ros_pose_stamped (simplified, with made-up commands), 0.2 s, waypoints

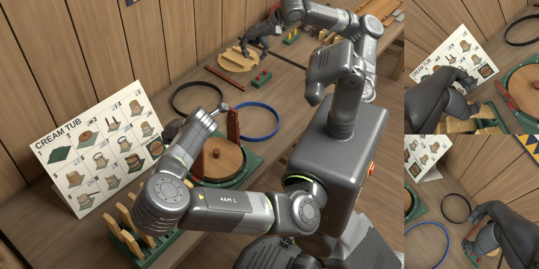R 400 -331 302, 0 0 -100, 99 16 0, 40, tips 15 20 124, 24 74 126, 6 74 125, -10 40 66, -22 39 59. L 426 102 235, 4 -1 -100, -97 25 -4, 27, tips 15 -26 124, 24 -68 125, 7 -68 125, -10 -40 66, -21 -39 60. Base. Camera -66 707 1146, 38 -55 -74, -85 -53 -4
right_pose: {position: {x: 0.4004, y: -0.3308, z: 0.3021}, orientation: {x: 0.647, y: 0.763, z: 0.001, w: 0.000}}
right_gripper: {position: 0.0396}
right_thumb: {thumb_x: 0.0148, thumb_y: 0.0196, thumb_z: 0.1242}
right_index: {index_x: 0.0238, index_y: 0.0744, index_z: 0.1255}
right_middle: {middle_x: 0.0063, middle_y: 0.0740, middle_z: 0.1250}
right_ring: {ring_x: -0.0100, ring_y: 0.0401, ring_z: 0.0661}
right_little: {little_x: -0.0216, little_y: 0.0390, little_z: 0.0593}
left_pose: {position: {x: 0.4261, y: 0.1016, z: 0.2348}, orientation: {x: -0.610, y: 0.792, z: -0.017, w: 0.015}}
left_gripper: {position: 0.0273}
left_thumb: {thumb_x: 0.0151, thumb_y: -0.0259, thumb_z: 0.1237}
left_index: {index_x: 0.0238, index_y: -0.0681, index_z: 0.1251}
left_middle: {middle_x: 0.0067, middle_y: -0.0683, middle_z: 0.1250}
left_ring: {ring_x: -0.0096, ring_y: -0.0398, ring_z: 0.0658}
left_little: {little_x: -0.0213, little_y: -0.0388, little_z: 0.0596}
base: {forward: 0.0000, left: 0.0000, turn_left: 0.000}

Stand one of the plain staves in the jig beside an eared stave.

right_pose: {position: {x: 0.4003, y: -0.3306, z: 0.3021}, orientation: {x: 0.647, y: 0.763, z: 0.001, w: 0.000}}
right_thumb: {thumb_x: 0.0148, thumb_y: 0.0190, thumb_z: 0.1242}
right_ring: {ring_x: -0.0101, ring_y: 0.0400, ring_z: 0.0662}
right_little: {little_x: -0.0211, little_y: 0.0390, little_z: 0.0590}
left_pose: {position: {x: 0.4304, y: 0.1128, z: 0.2311}, orientation: {x: -0.490, y: 0.871, z: -0.018, w: 0.012}}
left_gripper: {position: 0.0274}
left_thumb: {thumb_x: 0.0152, thumb_y: -0.0258, thumb_z: 0.1237}
left_index: {index_x: 0.0238, index_y: -0.0686, index_z: 0.1252}
left_middle: {middle_x: 0.0067, middle_y: -0.0684, middle_z: 0.1250}
left_ring: {ring_x: -0.0097, ring_y: -0.0398, ring_z: 0.0660}
left_little: {little_x: -0.0209, little_y: -0.0389, little_z: 0.0590}
base: {forward: -0.0002, left: -0.0001, turn_left: 0.000}
